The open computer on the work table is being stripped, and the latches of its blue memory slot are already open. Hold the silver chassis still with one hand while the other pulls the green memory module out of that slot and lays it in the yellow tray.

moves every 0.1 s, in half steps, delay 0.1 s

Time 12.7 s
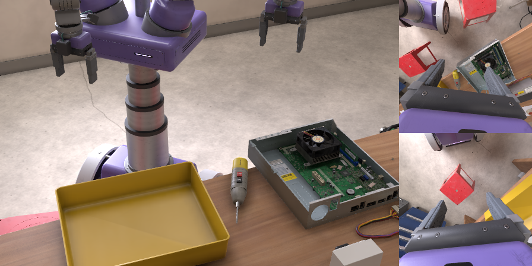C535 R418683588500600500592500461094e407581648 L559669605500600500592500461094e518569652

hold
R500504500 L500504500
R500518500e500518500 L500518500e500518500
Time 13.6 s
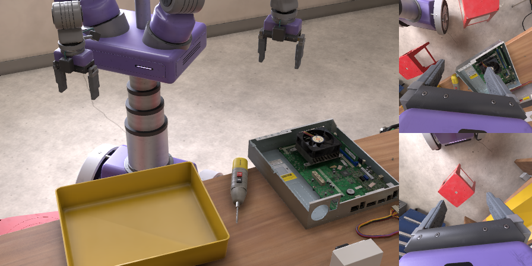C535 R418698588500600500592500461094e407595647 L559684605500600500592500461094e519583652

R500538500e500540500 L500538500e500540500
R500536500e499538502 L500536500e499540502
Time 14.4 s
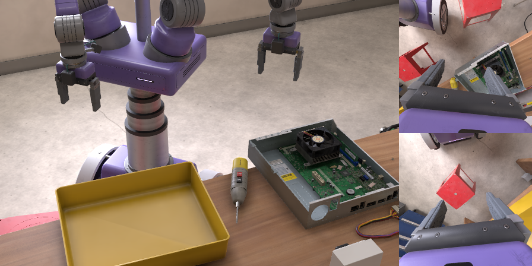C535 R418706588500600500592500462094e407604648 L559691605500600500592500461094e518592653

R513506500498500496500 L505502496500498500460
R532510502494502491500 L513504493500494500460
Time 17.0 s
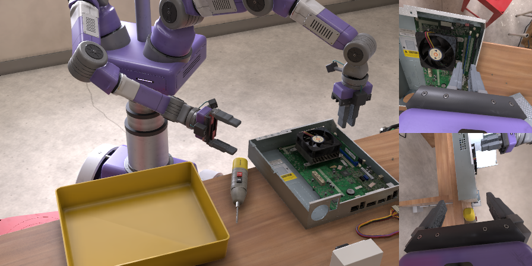C535 R534736587582504443503400498094e424690623 L606718577500600501593500536018e547638617

R543502480495500494500e563498516 L504524498
R525500487e538494509 L501516498498498499500
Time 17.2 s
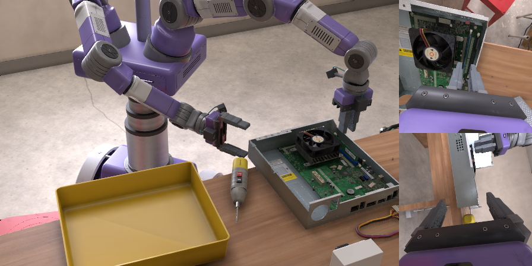C535 R539736584582500443500400500094e432690625 L606721577499600500593500537018e547640617

R513500493500500500500e524492505 L498508499
Re516492502 L498504499
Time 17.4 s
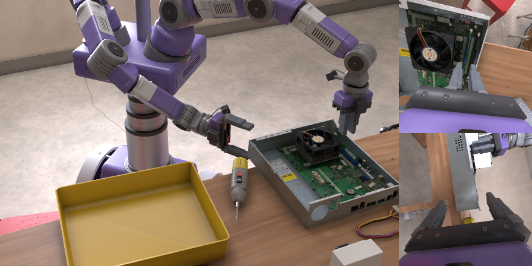C535 R540736584582500443500400500094e434689626 L606722576500600500593500538018e547640617

R501502498
R501500498
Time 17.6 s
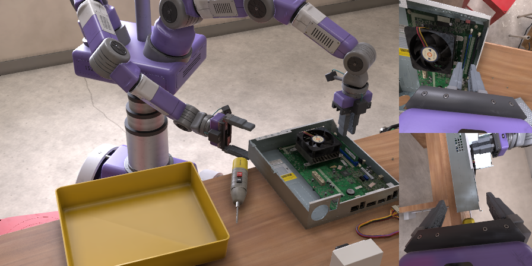C535 R541736583582500443500400500094e435688626 L606722576500600500593500538018e547640616

hold
hold
R513500493e521494506 L502510501
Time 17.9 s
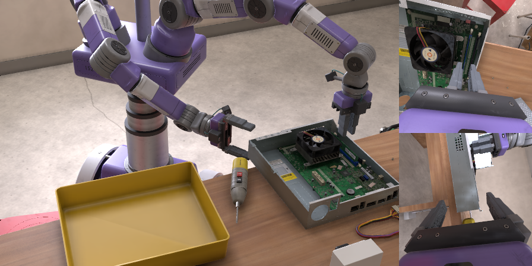C535 R541736583582500443500400500094e435688626 L606722576500600500593500538018e547640616

R527500481e545490514 L502522501
R538500474e559492522 L500536500
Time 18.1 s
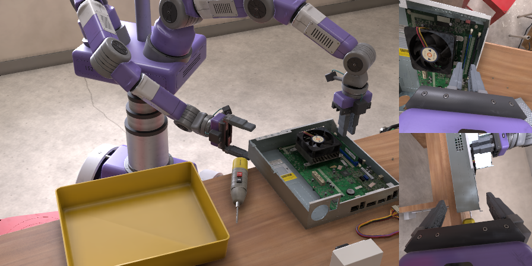C535 R543736582582500443500400500094e440687627 L606724577500600500593500538018e548641616

R542498472498500499500e555502530 L500542500
R533498480 L499540502
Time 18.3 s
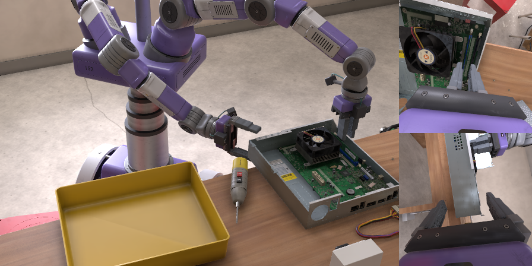C535 R548735578582499443500400501094e446687631 L606729577500600500593500538018e548644616

R520500487500500500460 L500534500500502500500
R508500493502500501460 L500526500
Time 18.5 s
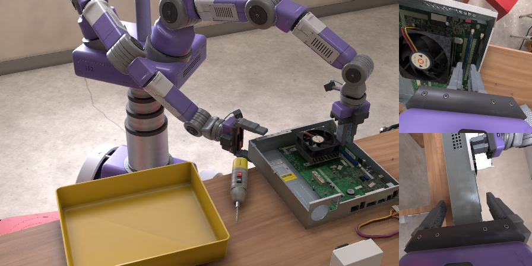C535 R550735577582499443500400501094e449688632 L606732577500600500593500538018e549646615

R501500498502500501460 L500516500
R500500500
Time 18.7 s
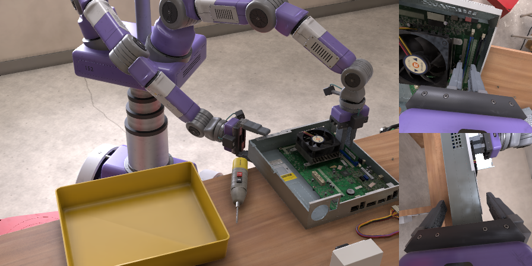C535 R551735576582500443500400500094e449688632 L606735577500600500593500537018e549647615

R500500500500500500460
R500502500500500500460 L500500500
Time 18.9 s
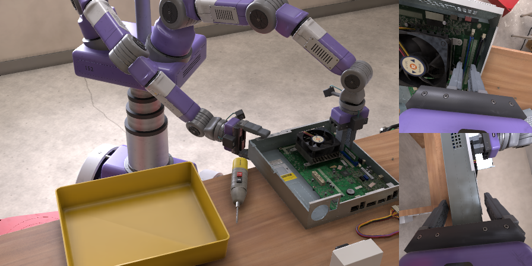C535 R551735576582500443500400500070e449688632 L606735577500600500593500537018e549647615

R500502500500500500460 L500500500500500500482
R500502500500500500490
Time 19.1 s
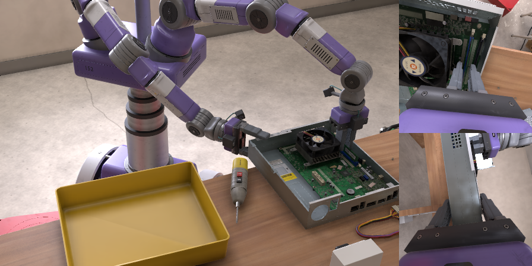C535 R551735576582500443500400500067e449688632 L606735577500600500593500537018e549647615

R500502500500500500490
R500502500500500500490
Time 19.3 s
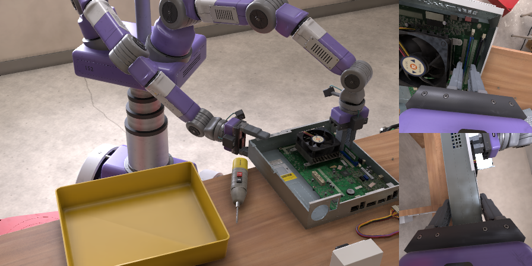C535 R551735576582500443500400500067e449688632 L606735577500600500593500537003e549647615

hold
hold
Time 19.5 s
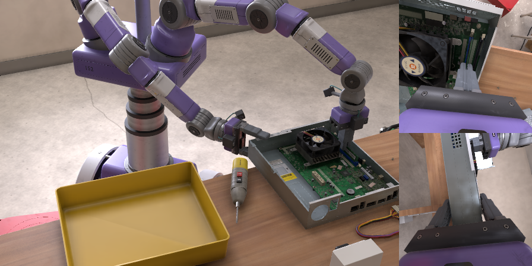C535 R551735576582500443500400500067e449688632 L606735577500600500593500537003e549647615

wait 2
L498498499
L498494499
L498488499
L498484499
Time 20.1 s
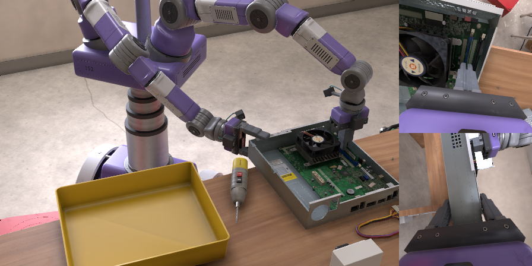C535 R551735576582500443500400500067e449688632 L606735577500600500593500537003e549647615

L498478499
L498474499
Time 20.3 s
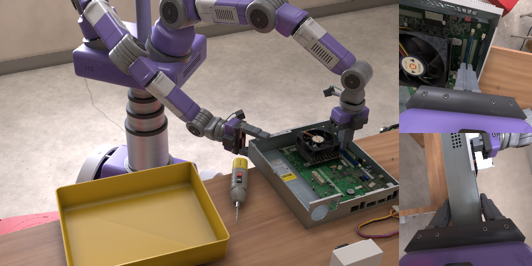C535 R551735576582500443500400500067e449688632 L606734577500600500593500537003e549646615

L498482499
L500480500
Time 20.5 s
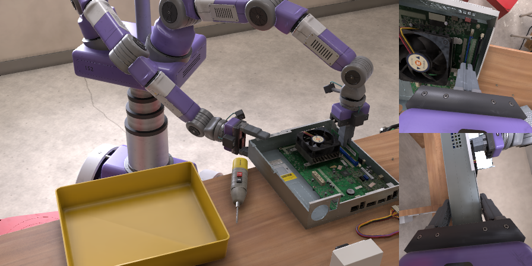C535 R551735576582500443500400500067e449688632 L606731577500600500593500537003e549644616

L502470501
L502464501
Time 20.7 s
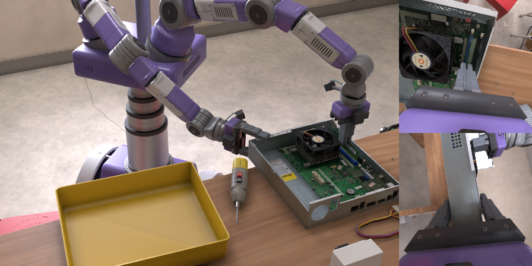C535 R551735576582500443500400500067e449688632 L606729577500600500593500537003e548643616

L500460500
L500458500
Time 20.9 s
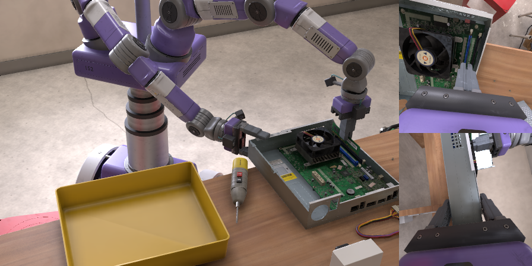C535 R551735576582500443500400500067e449688632 L606725577500600500593500537003e548640617

L501462498
L501470498
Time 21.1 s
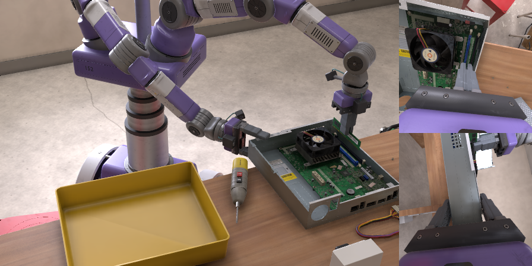C535 R551735576582500443500400500067e449688632 L606720577500600500593500537003e547638617

L500478500
L500486500
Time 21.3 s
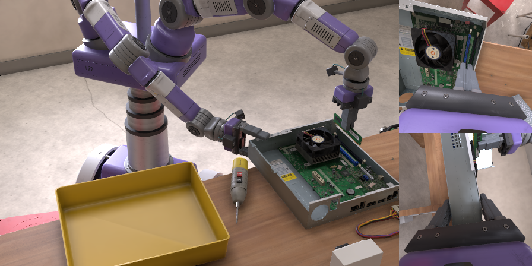C535 R551735576582500443500400500067e449688632 L606717577500600500593500537003e547637617

hold
hold
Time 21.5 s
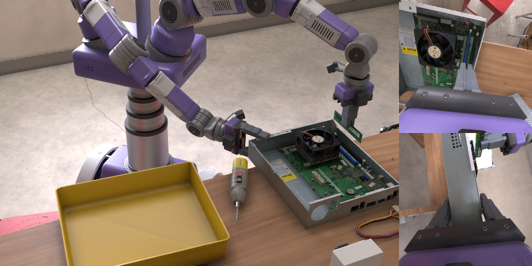C535 R551735576582500443500400500067e449688632 L606716577500600500593500537003e547637617

hold
L491494496
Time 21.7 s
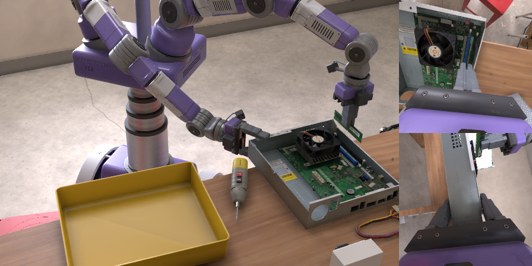C535 R551735576582500443500400500067e449688632 L606716577500600500593500537003e547637617

L479488489
L459482478
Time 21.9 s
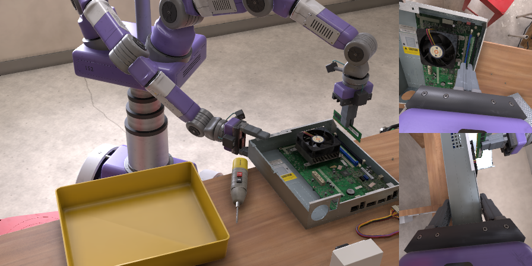C535 R551735576582500443500400500067e449688632 L604714575500600500593500537003e545635617

L438482470
L419484461
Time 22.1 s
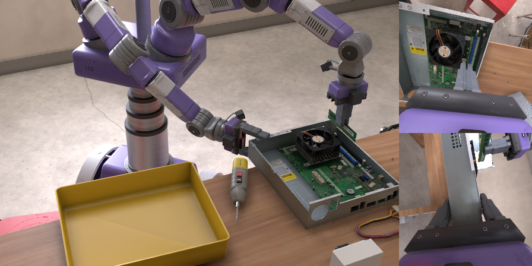C535 R551735576582500443500400500067e449688632 L597712572500600500593500537003e541630616

L407490454
L402496450500500503500
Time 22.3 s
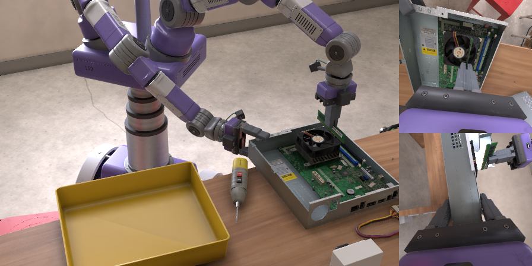C535 R551735576582500443500400500067e449688633 L587711567500600500593500537003e536625615

L402500450500500507500
L401500449496500512500
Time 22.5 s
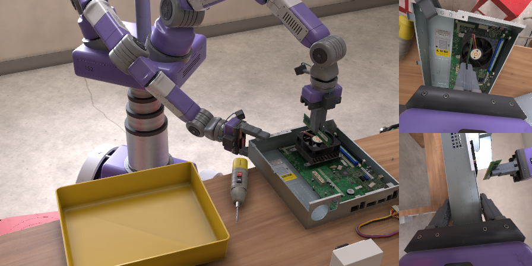C535 R551735576582500443500400500067e449688633 L576711562498600500593502537003e532622613

L398500449495500514500
L398500449493500515500
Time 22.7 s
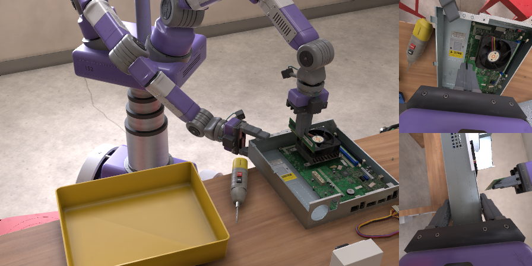C535 R551735576582500443500400500067e449688632 L565711556493600497593507537003e529620612

L399500451493500515500
L399500451495500516500
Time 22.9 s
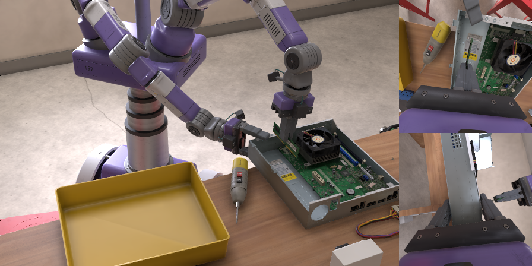C535 R551735576582500443500400500067e449688632 L554711551487599495592514537003e526619611

L398500449495500516500
L401500449493500515500
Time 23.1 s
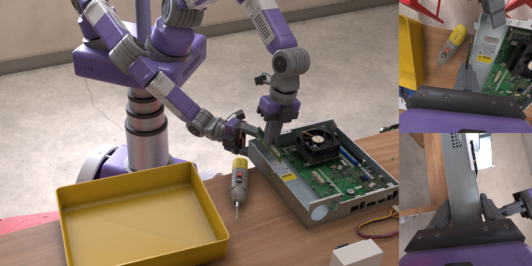C535 R551735576582500443500400500067e449688632 L542711545481598493591520537003e523619609

L399500451493500515500
L399498451493500515500
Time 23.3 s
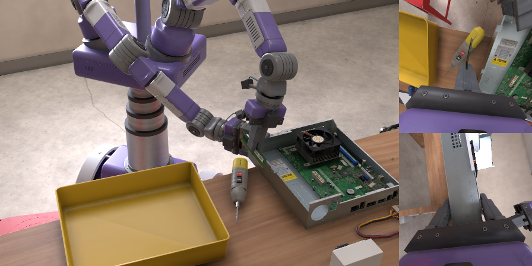C535 R551735576582500443500400500067e449688632 L531711540476597491590526536003e521620608

L399498448493500515500
L401500449493500515500
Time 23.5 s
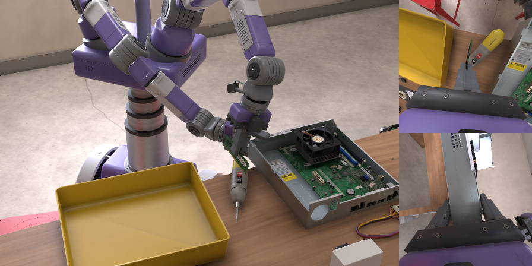C535 R551735576582500443500400500067e449688632 L520710534470595489588532535003e518621605

L399500451493500515500
L399498451493500515500
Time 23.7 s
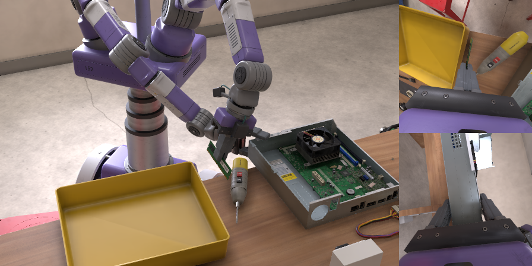C535 R551735576582500443500400500067e449688632 L509710529465593487586537535003e515623603

L399498451493500515500
L399502451493500515500
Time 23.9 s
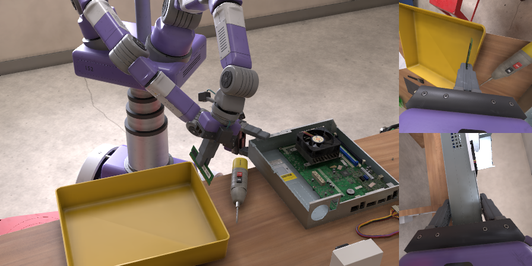C535 R551735576582500443500400500067e449688632 L497710523460590485584543534003e512625600

L401508449493500515500
L402520450492500517500
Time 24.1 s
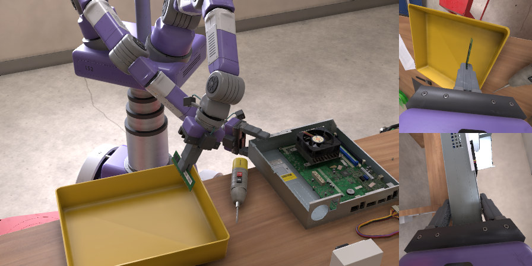C535 R551735576582500443500400500067e449688632 L486711518455588483581548533003e509629597

L408530455493498515500
L427536464494498511500
